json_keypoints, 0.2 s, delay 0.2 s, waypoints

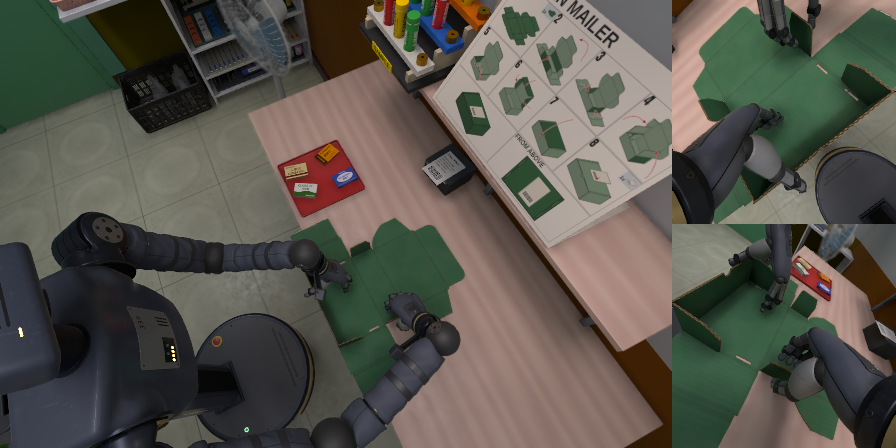R 593 -138 904, -14 0 -99, 1 100 0, 30, tips 15 24 124, 21 69 125, 4 69 125, -12 70 122, -27 72 109. L 456 15 892, -41 -9 -91, -90 20 39, 96, tips 15 12 123, 21 -106 124, 4 -105 125, -13 -106 122, -28 -104 102. Base. Camera 444 -243 1926, 11 39 -91, 89 -44 -7
{"right": {"points": [609.7, -138.6, 1022.6, 592.8, -163.6, 903.7, 593.2, -113.3, 903.8], "thumb": [15.1, 24.0, 124.5], "index": [21.1, 69.2, 125.4], "middle": [3.7, 69.5, 124.9], "ring": [-12.4, 69.7, 121.8], "little": [-27.4, 72.3, 109.2]}, "left": {"points": [506.0, 26.0, 1000.3, 404.1, 26.3, 914.4, 508.3, 3.1, 869.0], "thumb": [15.0, 12.1, 123.0], "index": [21.1, -105.7, 124.2], "middle": [3.9, -104.6, 125.5], "ring": [-12.7, -105.7, 121.8], "little": [-28.1, -104.4, 102.2]}, "base": [0.0, 0.0, 0.000]}

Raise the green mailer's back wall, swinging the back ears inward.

{"right": {"points": [613.2, -139.5, 1020.2, 595.5, -159.8, 901.5, 595.9, -118.4, 901.6], "thumb": [15.1, 28.1, 124.4], "index": [21.1, 65.0, 125.4], "middle": [3.7, 66.0, 124.9], "ring": [-12.4, 64.8, 121.8], "little": [-27.4, 68.1, 109.1]}, "left": {"points": [507.4, 26.8, 981.2, 406.9, 26.3, 896.7, 501.0, 5.7, 851.8], "thumb": [18.1, 1.5, 125.9], "middle": [2.0, -114.3, 124.8], "ring": [-12.7, -107.0, 121.8]}}
